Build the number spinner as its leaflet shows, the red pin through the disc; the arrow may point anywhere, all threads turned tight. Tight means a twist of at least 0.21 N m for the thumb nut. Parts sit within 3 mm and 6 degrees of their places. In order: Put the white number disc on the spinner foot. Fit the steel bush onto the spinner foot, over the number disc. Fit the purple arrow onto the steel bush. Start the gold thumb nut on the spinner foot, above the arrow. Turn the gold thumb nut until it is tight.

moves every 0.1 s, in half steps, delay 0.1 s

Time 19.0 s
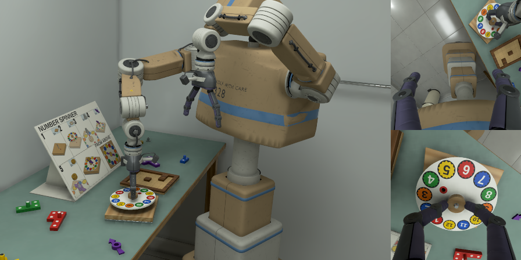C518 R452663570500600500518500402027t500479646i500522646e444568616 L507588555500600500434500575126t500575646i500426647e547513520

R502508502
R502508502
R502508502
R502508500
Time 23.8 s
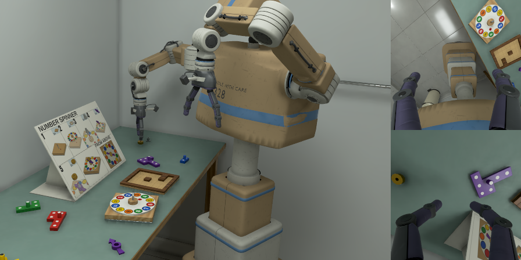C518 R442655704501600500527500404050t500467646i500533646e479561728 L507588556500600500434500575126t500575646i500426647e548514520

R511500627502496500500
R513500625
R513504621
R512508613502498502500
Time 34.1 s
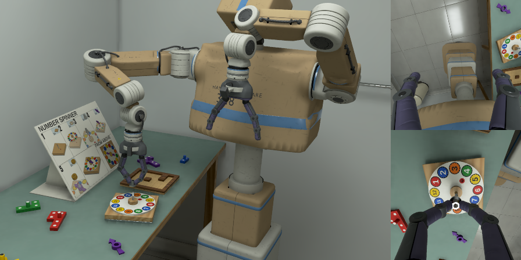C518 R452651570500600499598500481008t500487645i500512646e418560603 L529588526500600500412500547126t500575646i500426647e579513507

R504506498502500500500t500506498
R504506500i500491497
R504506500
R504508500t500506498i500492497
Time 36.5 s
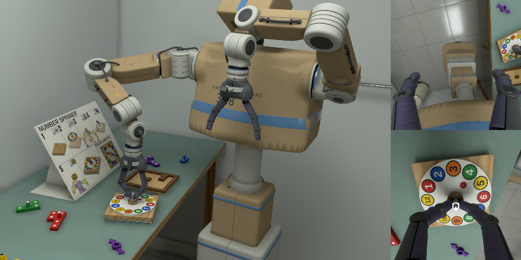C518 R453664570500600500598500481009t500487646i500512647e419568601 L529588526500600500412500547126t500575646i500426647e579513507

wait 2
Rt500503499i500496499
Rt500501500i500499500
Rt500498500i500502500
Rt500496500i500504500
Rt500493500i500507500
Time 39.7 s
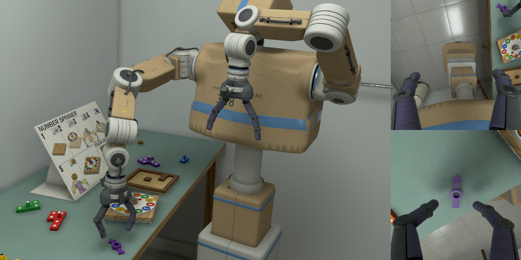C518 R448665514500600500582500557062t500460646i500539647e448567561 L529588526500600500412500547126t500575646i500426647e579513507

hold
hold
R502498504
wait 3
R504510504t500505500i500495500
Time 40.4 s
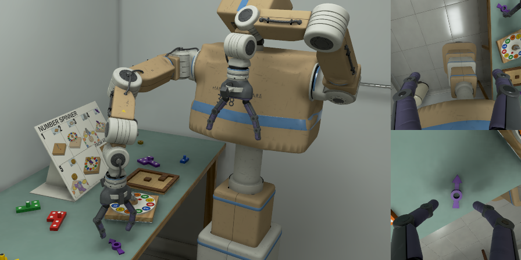C518 R448666514499600500582500557062t500460646i500539647e448568561 L529588526500600500412500547126t500575646i500426647e579513507

R504524504
R504538504500502498500t500505500i500495500
R504542502t500505500i500494500
R504536502t500505500i500494500
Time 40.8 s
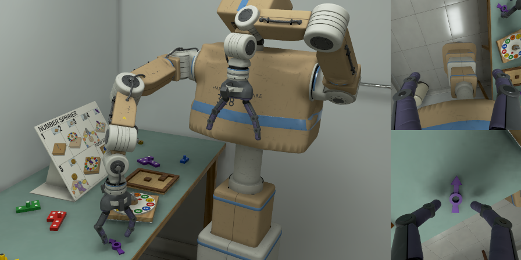C518 R448671514500600500582500557053t500465646i500535647e450571561 L529588526500600500412500547126t500575646i500426647e579513507

R504522502t500506500i500494500
R502510504t500506500i500494500
Rt500506500i500494500
Rt500506500i500494500
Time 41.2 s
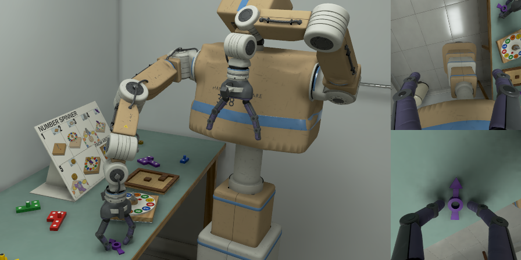C518 R448677514501600500583499556039t500473646i500528647e453576560 L529588526500600500412500547126t500575646i500426647e579513507

Rt500506500i500494500
Rt500506500i500494500
Rt500506500i500494500
Rt500501500i500497500
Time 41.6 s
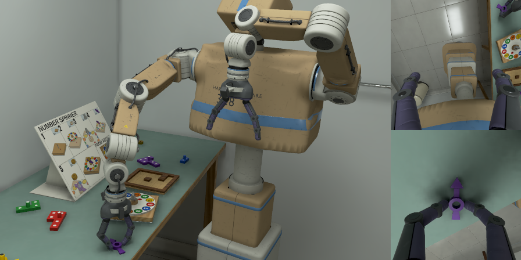C518 R448677514501600500583499556026t500480647i500522647e453576560 L529588526500600500412500547126t500575646i500426647e579513507

Rt500504498i500493497
Rt500507497i500488496
Rt500510496i500485494
hold
Ri500486496
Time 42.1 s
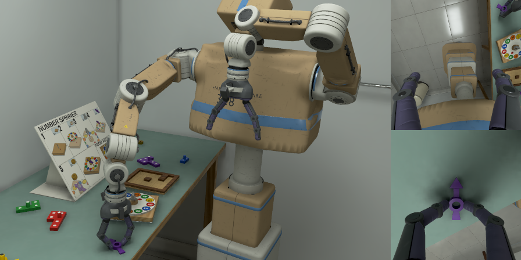C518 R448677514500600500583500556023t500481646i500520646e453576560 L529588526500600500412500547126t500575646i500426647e579514507

R502492502i500487496
R502478502
R504460504
R502438506
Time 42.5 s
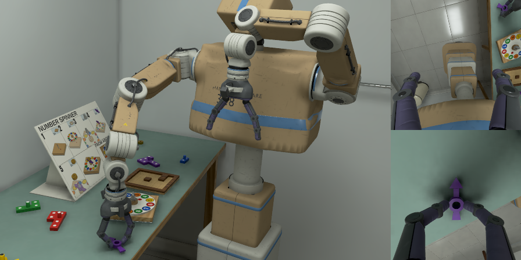C518 R448674514500600500582500557023t500481646i500520647e452575560 L529588526500600500412500547126t500575646i500426647e579513507

R503420510
R504420530e456440523
R506428557e443442540
R508448583500498500500
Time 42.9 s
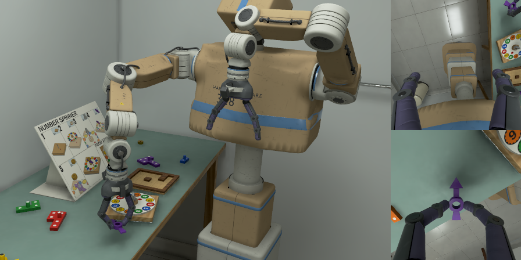C518 R449661517500600499583500557023t500481646i500520647e443564564 L529588526500600500412500547126t500575646i500426647e579513507

R509466603
R510480615502498500500
R511490619
R511496621502498498500
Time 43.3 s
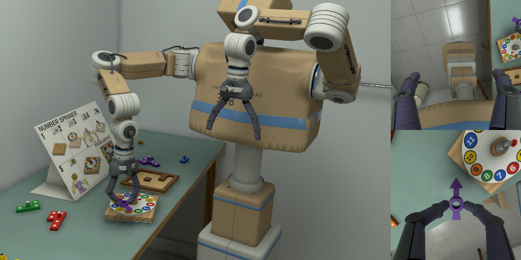C518 R450653539499600499582501558023t500481646i500520647e429558578 L529588526500600500412500547126t500575646i500426647e579513507

R511500619502496498500
R512502611e471502564
R511502597
R509506569
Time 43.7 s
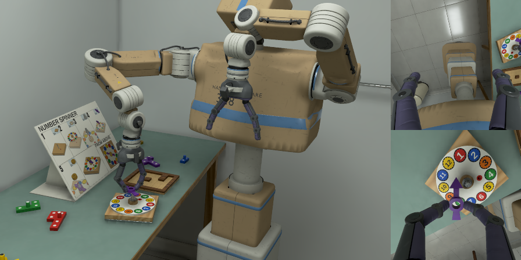C518 R452654563500600499581501559023t500481646i500520647e420558595 L529588526500600500412500547126t500575646i500426647e579513507

R505512540502498500500
R503510518
hold
R504498502
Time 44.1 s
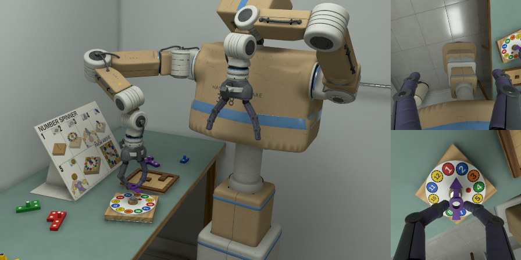C518 R453656570500600500580501560023t500481646i500520647e418560601 L529588526500600500412500547126t500575646i500426647e579513507

hold
hold
R502498498502500498500
R500500496
R500502496
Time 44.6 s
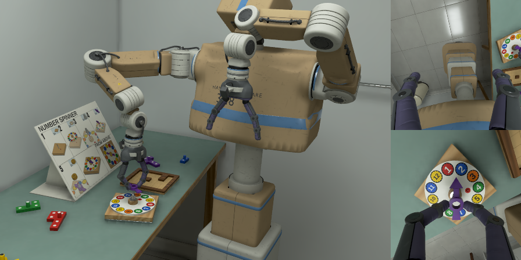C518 R453656570500600500580500560023t500481646i500520647e418560601 L529588526500600500412500547126t500575646i500426647e579513507

R502504498
R504506500
R502508502
R502508502
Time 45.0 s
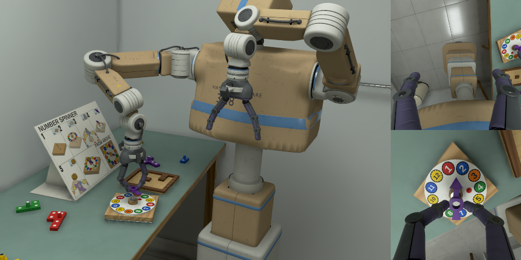C518 R453658570501600501580499560023t500481646i500520647e419561600 L529588526500600500412500547126t500575646i500426647e579513507

R502508502
R504508500
R504508500
R502508502
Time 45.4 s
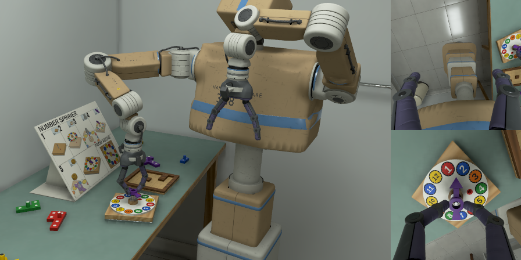C518 R453660570501600501580499560023t500481646i500520647e419562600 L529588526500600500412500547126t500575646i500426647e579513507

R502506502
R502508500
R502508500
R504508500
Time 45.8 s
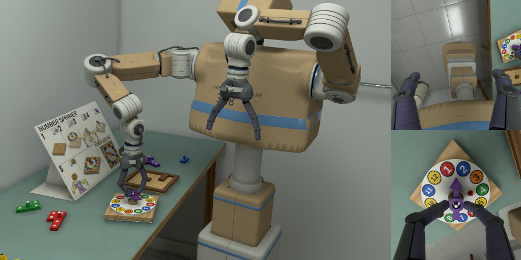C518 R452663570500600501580499560023t500481646i500520647e419564600 L529588526500600500412500547126t500575646i500426647e579513507

R504508502
R502508502
R502506500
hold
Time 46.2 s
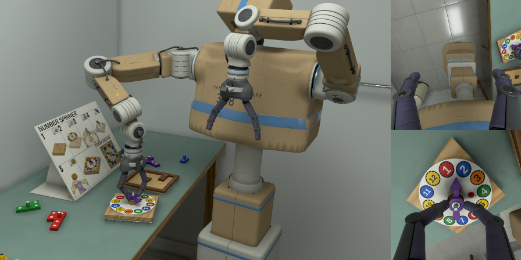C518 R453665570501600501580499560023t500481646i500520647e419565599 L529588526500600500412500547126t500575646i500426647e579513507

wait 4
R502498500
hold
hold
Rt500507498i500489497
Rt500502499i500496499
Rt500499500i500501500
Rt500497500i500503500
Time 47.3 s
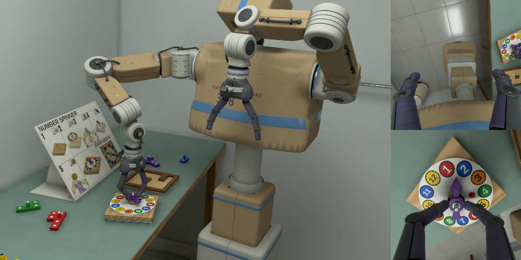C518 R453665570501600501580499560024t500481646i500521647e419566599 L529588526500600500412500547126t500575646i500426647e579513507

Rt500495500i500505500
R504496500t500493500i500507500
R504496500i500504500
hold
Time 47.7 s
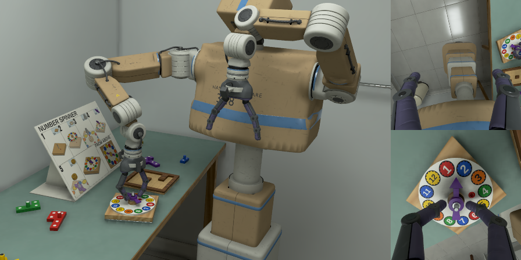C518 R453665570501600501580499560034t500475646i500526647e419566599 L529588526500600500412500547126t500575646i500426647e579513507

hold
hold
R502484500t500488500i500512500
R502468500t500487500i500513500
R502452502500500502500t500490500
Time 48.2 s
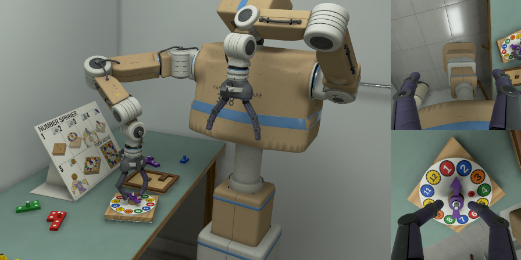C518 R453663569501600501580499560050t500466646i500532647e419565599 L529588526500600500412500547126t500575646i500426647e579513507

R504444502
R502450500
R502466500
R502482502500500500500
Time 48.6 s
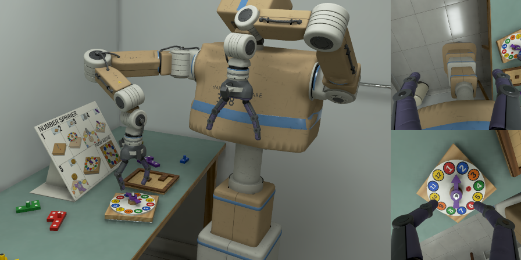C518 R453654570500600500580500560064t500460646i500540647e418559601 L529588526500600500412500547126t500575646i500426647e579513507

hold
hold
hold
B497498497
B488493489
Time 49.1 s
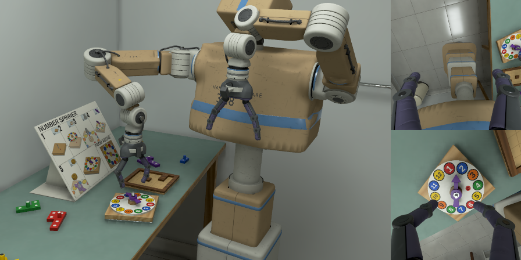C518 R453652570500600500580500560064t500460646i500540647e418558601 L529588526500600500412500547126t500575646i500426647e579513507

B475485478
B463479468
B456476462
B454474460
